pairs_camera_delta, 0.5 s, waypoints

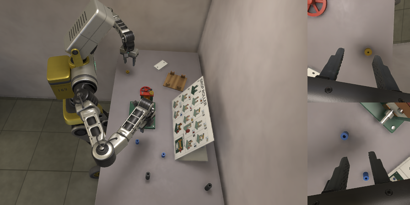R -49 138 1156, -6 59 80, 61 -61 50, 36. L -163 -269 1437, -6 59 80, -93 -32 17, 52. Base. Camera 1166, 6 -59 -80

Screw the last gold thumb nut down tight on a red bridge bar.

R: position x=+0 y=+0 z=+0 rotation rx=+0.0 ry=+0.0 rz=-0.1 | L: position x=-32 y=+5 z=+112 rotation rx=+2.3 ry=-20.7 rz=-28.1 | base forward=+0 left=+0 turn_left=+0.0
